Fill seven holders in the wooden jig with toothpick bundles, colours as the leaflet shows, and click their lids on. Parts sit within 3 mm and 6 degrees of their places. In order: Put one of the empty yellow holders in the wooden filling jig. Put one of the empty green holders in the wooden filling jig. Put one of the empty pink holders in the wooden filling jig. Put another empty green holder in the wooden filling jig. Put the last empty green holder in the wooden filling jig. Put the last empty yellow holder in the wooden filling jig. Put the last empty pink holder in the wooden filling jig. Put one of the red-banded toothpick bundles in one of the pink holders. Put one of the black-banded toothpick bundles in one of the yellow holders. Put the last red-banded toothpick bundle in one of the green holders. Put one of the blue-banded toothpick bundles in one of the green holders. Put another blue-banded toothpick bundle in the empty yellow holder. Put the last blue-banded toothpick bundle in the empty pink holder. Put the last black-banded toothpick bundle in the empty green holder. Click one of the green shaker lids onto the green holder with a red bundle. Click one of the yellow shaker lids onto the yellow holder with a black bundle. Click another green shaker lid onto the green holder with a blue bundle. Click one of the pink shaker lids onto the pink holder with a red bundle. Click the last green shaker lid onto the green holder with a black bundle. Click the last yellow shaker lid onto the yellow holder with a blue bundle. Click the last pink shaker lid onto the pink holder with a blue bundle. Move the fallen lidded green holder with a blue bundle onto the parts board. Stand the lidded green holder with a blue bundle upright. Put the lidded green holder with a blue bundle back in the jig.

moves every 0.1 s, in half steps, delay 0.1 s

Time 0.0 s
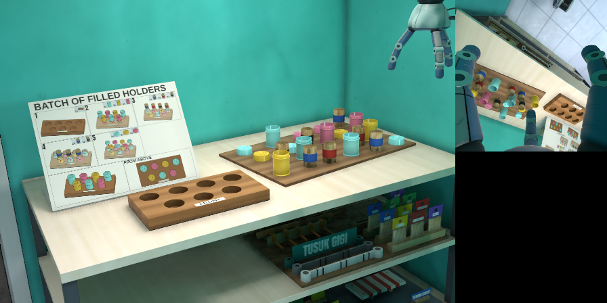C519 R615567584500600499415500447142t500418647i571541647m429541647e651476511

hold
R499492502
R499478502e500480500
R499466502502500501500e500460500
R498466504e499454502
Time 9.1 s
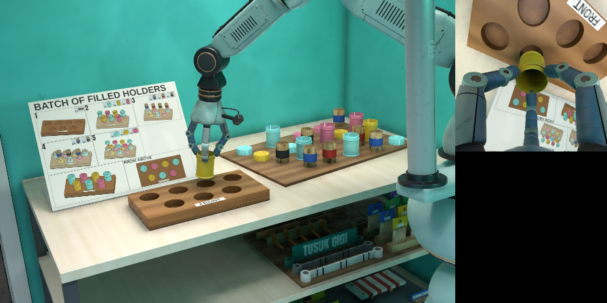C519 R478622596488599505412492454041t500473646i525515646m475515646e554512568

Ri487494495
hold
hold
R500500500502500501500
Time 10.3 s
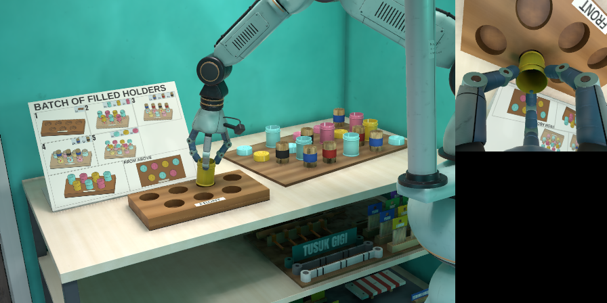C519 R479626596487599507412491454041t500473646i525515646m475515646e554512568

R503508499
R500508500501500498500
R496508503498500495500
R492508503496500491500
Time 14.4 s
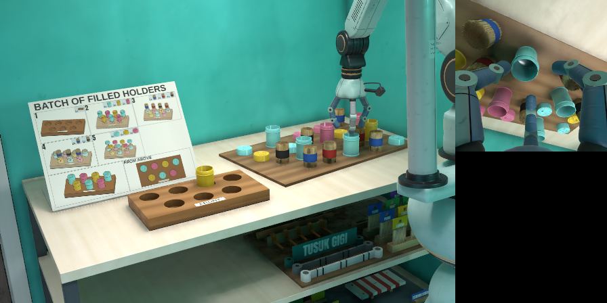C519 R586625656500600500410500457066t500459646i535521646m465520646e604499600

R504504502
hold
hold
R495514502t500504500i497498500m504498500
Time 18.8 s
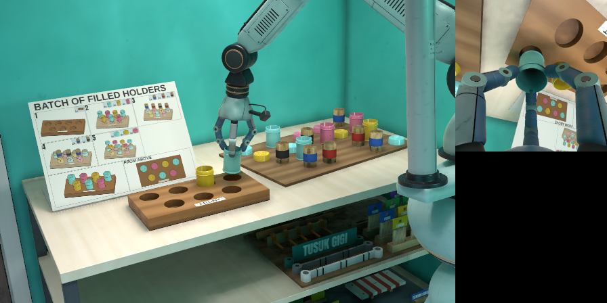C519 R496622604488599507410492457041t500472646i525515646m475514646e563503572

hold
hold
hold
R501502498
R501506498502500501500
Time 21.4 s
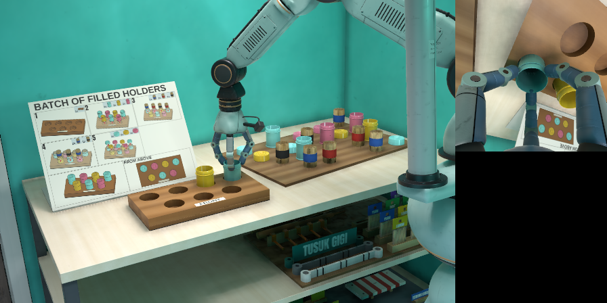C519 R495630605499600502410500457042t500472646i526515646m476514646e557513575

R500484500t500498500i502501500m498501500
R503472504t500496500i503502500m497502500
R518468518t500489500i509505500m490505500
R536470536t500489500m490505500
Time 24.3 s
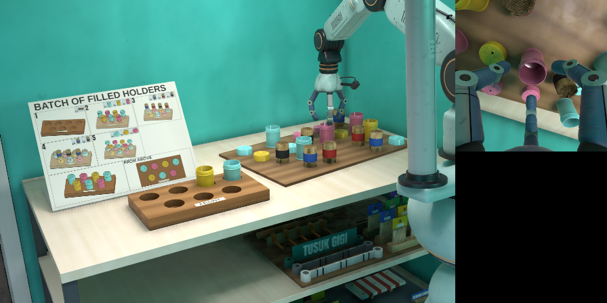C519 R573626688500600500411500455066t500459647i535520647m464521647e598523615

R495526497
R495526497t500505500i495497500m504497500
R498518499t500505500i495497500m505497500
R500510500t500505500i495497500m505497500
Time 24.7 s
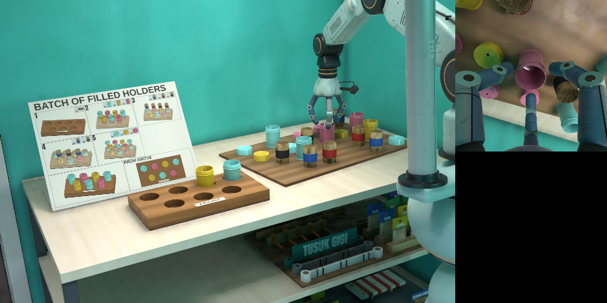C519 R572631687500600500411500455055t500465647i530518647m468518647e597526616

Rt500505500i495497500m505497500
R500500500t500505500i495497500m505497500
Rt500505500i495497500m505497500
Rt500502499i497498499m503499499
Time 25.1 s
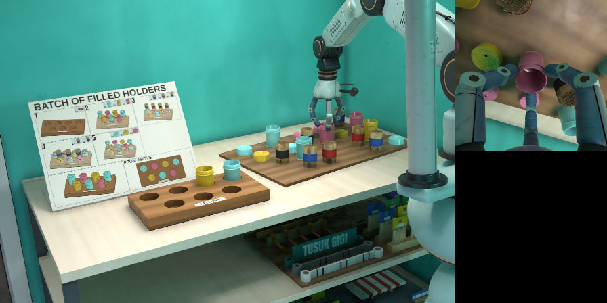C519 R572631687500600500411500455043t500470647i525515648m474515647e597526616

Rt500505498i492495497m508496497
Rt500510496i487492494m513493494
R500498500t500511496i485492493m514492494
R500484500
R500464500
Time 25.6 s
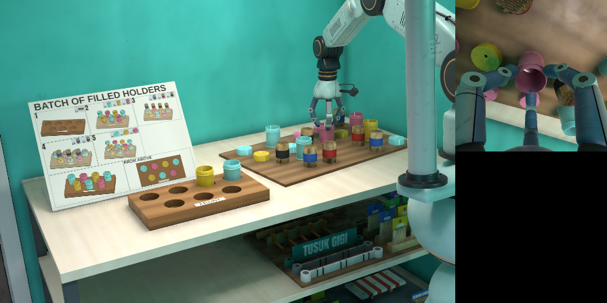C519 R572631687500600500411500455041t500471646i524514646m475514646e597525615

R500436500
R499416497
R489422490
R476444477
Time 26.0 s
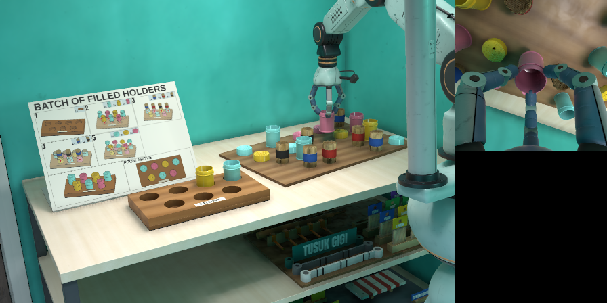C519 R572616687500600500411500455041t500471646i524514646m475514646e598516611

R453466456500498500500
R430482438500496500500
R418492427499494502500
R417498425501492503500
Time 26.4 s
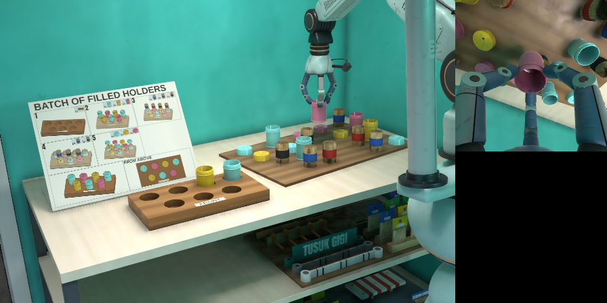C519 R560610676500600501412500453041t500471646i524514646m475514646e593508604

R417500425501490503500
R417500425501490503500
R415500424501490503500
R419500425500490504500
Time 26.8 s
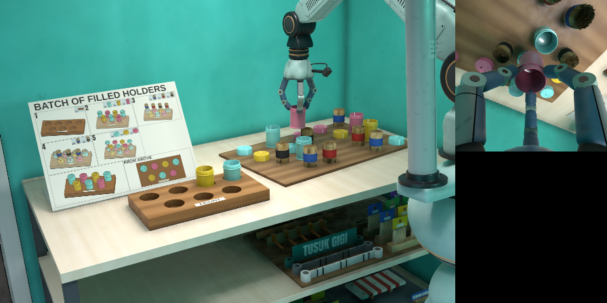C519 R542610660498600502415499447041t500471646i524514646m475514646e585503595

R417500425500488504500i487492495
R417500425500488504500
R417500425500486504500
R418500423503486504500
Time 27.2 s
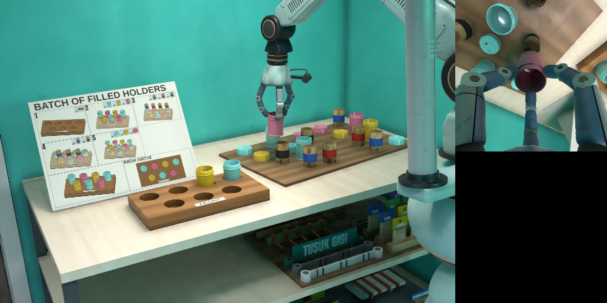C519 R524610643495600502421497439041t500471646i524514646m475514646e578501587

R419502425503486504500
R417500425500488504500
R417500425500488504500
R419500425502488505500
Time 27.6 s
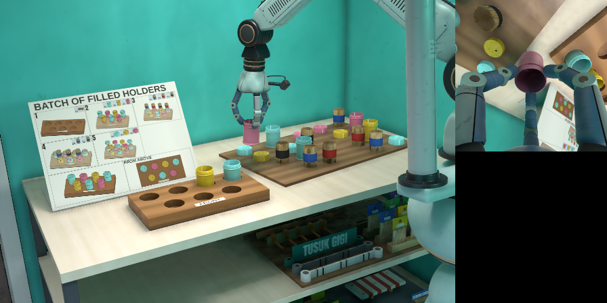C519 R505610626492600503427497432041t500471646i524514646m475514646e570502580

R417500425502488505500
R417500425500488504500
R419502425501490503500
R419500425501492503500
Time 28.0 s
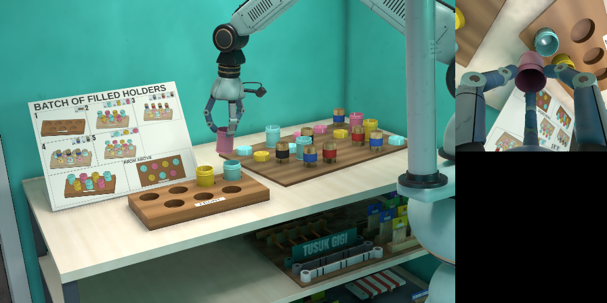C519 R487610610489599504434496425041t500471646i524514646m475514646e561506572

R419500425501492503500
R419502425501492503500
R422510429500494504500
R430518438
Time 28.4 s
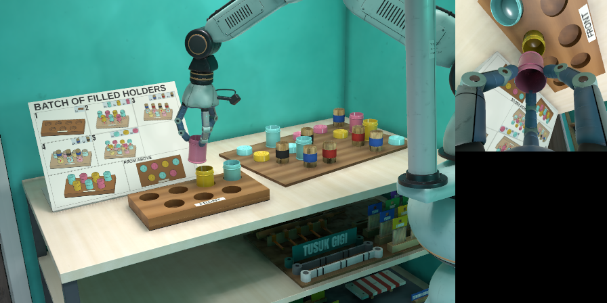C519 R470610594488599504438496422041t500471646i524514646m475514646e551514565

R455536460499498502500
R480552481
R496552496
R500540500
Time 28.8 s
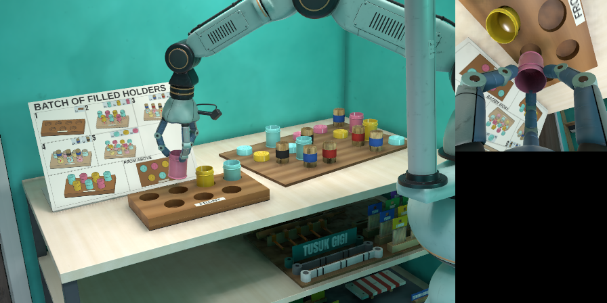C519 R461619586488599504439495421041t500471646i524514646m475514646e546522563

R500522500
hold
R500500500502500501500
hold
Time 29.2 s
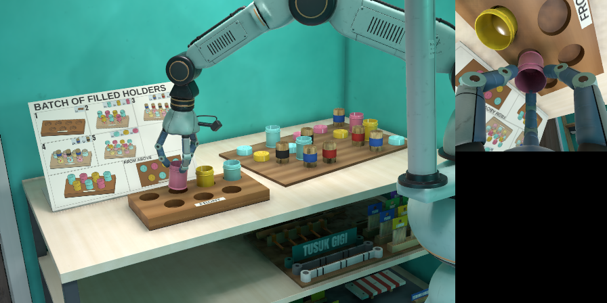C519 R461623586487599504439495421041t500471646i524514646m475514646e545523563

hold
hold
R498500504
R498502504503500499500
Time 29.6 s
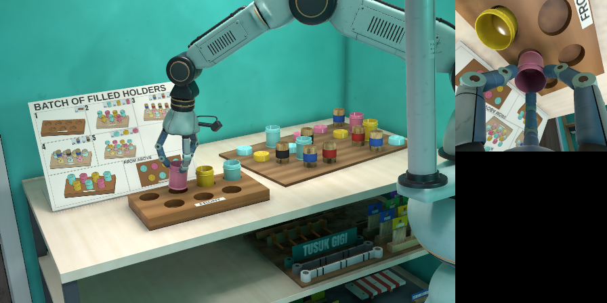C519 R461623586487599504439495421041t500471646i524514646m475514646e545523563

R499508502
R500510500
R500510500
R502508501
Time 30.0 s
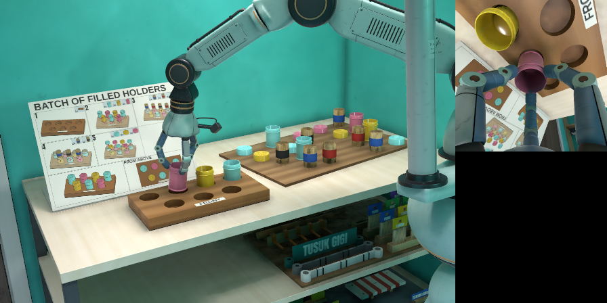C519 R461625587487599505439497421041t500471646i524514646m475514646e545525563

R502506501t500511496m513492495
R503506499
R503508499
R500510500499500497500
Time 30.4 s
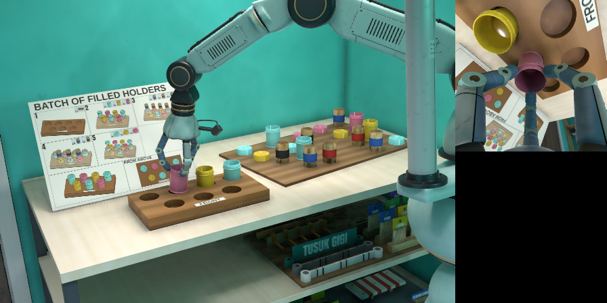C519 R461626586487599505439497421041t500471646i524514646m475514646e545525563

R495510502498500495500
R492508503497500492500
R492508503496500489500
R492510503497500487500
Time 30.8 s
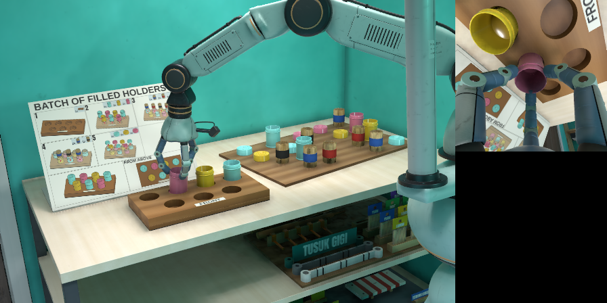C519 R460628587493600503439499421041t500471646i524514646m475514646e542532563

R492510503496500489500
R495510502497500492500
R497510501498500495500
hold
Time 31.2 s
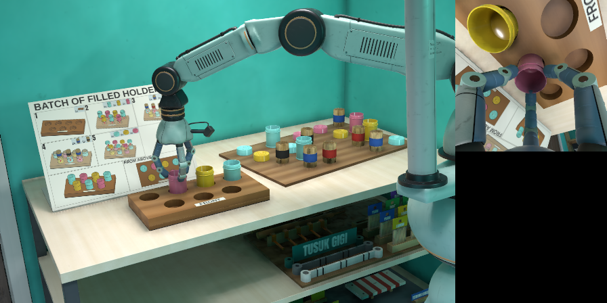C519 R459631587500600501439501421041t500471646i524514646m475514646e539541564

hold
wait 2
Rt500508497i490494496m510494496
R500496500t500503499i496498499m503498499
R500482500t500499500i501501500m499501500
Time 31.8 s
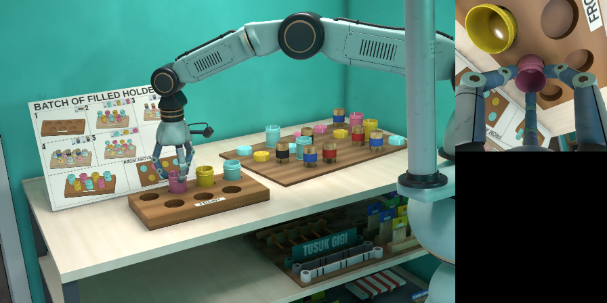C519 R459630587500600501439501421042t500471646i524514647m474514646e539541564

R501470503t500497500i503502500m497502500
R509462513t500495500i504502500m496502500
R520462528t500489500i511506500m491506500
R537472552t500491500i509505500m493505500
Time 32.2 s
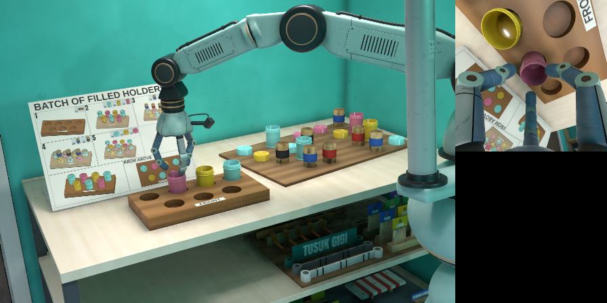C519 R461623590500600502439501421054t500464646i530517647m469517647e541535565

R553486574502500501500t500495500
R559496583i502501500
R560498586504500502500
R561500587
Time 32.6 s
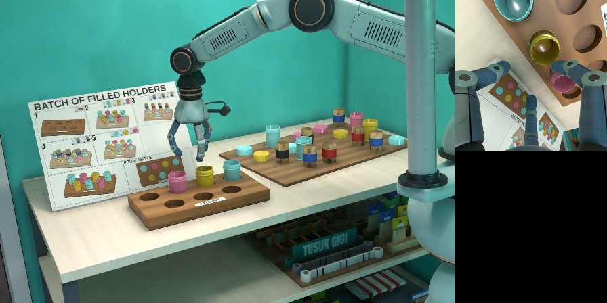C519 R473621608498600503439501421066t500459646i536520647m465521646e548526574

R560498586504500502500
R560500586505500503500
R560498586505500503500
R561500587505500503500
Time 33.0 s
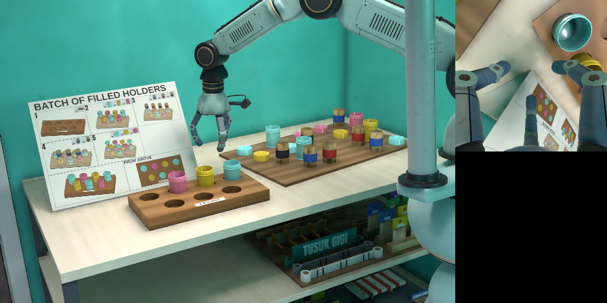C519 R487621627496600506439502421066t500459646i536520647m465521646e556521582

R561500584505500503500
R562500585506500501500
R560498586507500504500
R560500586505500503500
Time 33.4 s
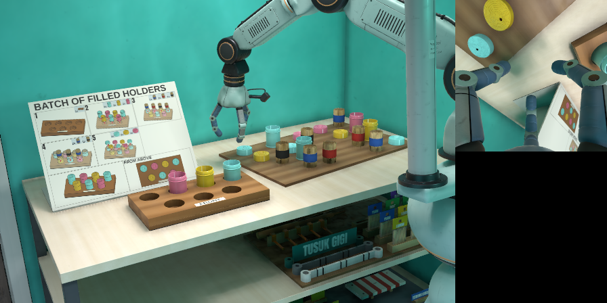C519 R500621646494599510439504421066t500459646i536520647m465521646e564519590

R561500587505500503500
R561500584505500503500
R560498586505500503500
R560500586505500503500
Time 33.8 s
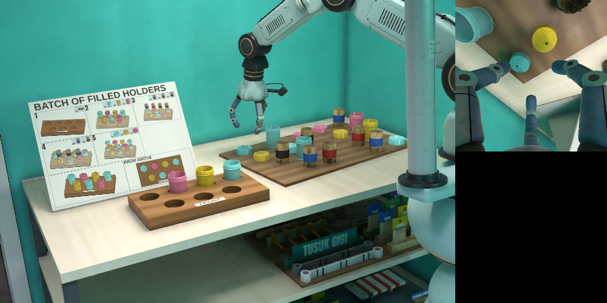C519 R513621665492599513439505421066t500459646i536520647m465521646e571521599

R561502584
R557504582504500502500
R552508575
R538514553
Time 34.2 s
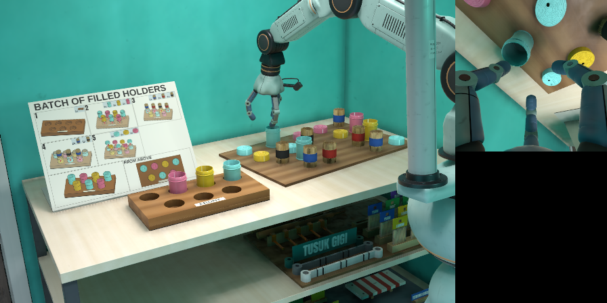C519 R525622683490598515439506421066t500459646i536520647m465521646e578528607

R521518529503500499500
R507512513
R503504504502500501500
hold
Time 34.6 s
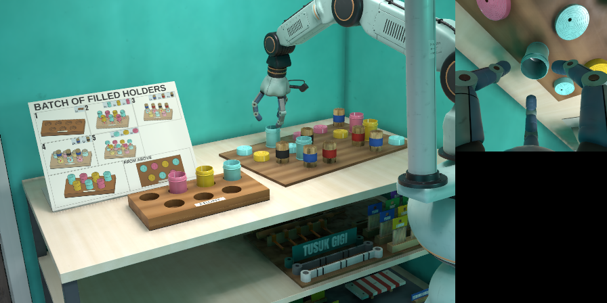C519 R528624687490598516439506421066t500459646i536520647m465521646e579531609

hold
R499520497t500505500i495497500m504497500
R500540496
R500540496t500505500i495497500m504497500
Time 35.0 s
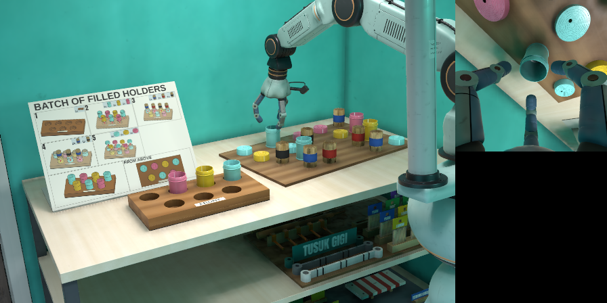C519 R528629686490598516439506421059t500463646i532519647m467519647e578532609

R500526500t500504500i495497500m504498500
R500514500t500504500i495497500m504498500
Rt500504500i495497500m504498500
Rt500504500i495497500m504498500
